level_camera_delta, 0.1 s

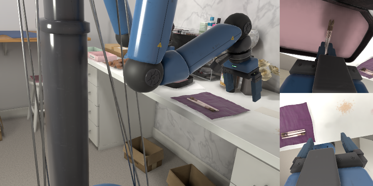R 351 242 776, 32 93 19, 51 0 -86, 94. L 148 309 1358, 0 100 0, 75 0 -66, 14. Base. Camera 1126, 2 32 95, 100 -6 0

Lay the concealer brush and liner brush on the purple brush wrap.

R500500500 L509497472500489500498 B500500500
